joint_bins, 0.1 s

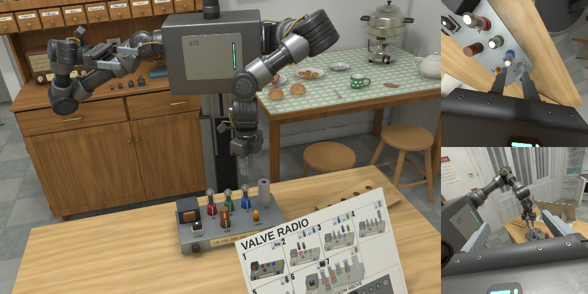R joints 22 58 35 141 -54 40 -71, 335 -255 523, 22 97 -7, 97 -22 -2, 110. L joints 111 12 -123 108 -57 10 -124, 486 115 193, 1 0 -100, -80 60 -1, 32. Torso joints 794. Base. Camera 1503 130 912, -85 -8 -53, -5 100 -7

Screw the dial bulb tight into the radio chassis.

128 128 128 128 128 128 128 255 131 128 130 136 128 127 143 74 128 128 128 128
